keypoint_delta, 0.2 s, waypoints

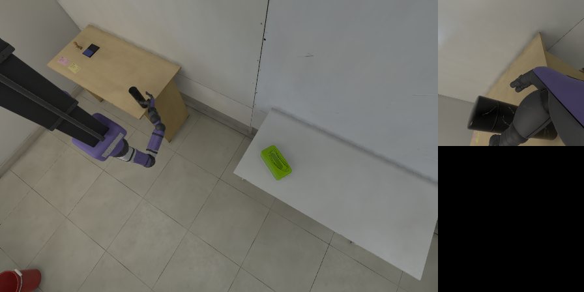R -702 1269 890, -87 -10 48, 43 32 85, 91, tips 15 -6 122, 23 100 120, 7 101 123, -9 32 78, -18 32 71. Base. Camera 1440, -8 94 34, 100 8 0

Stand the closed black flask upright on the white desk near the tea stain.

R498496501499499497503501504t500500500i500500500m500500501r500500499l500500501 B500500500
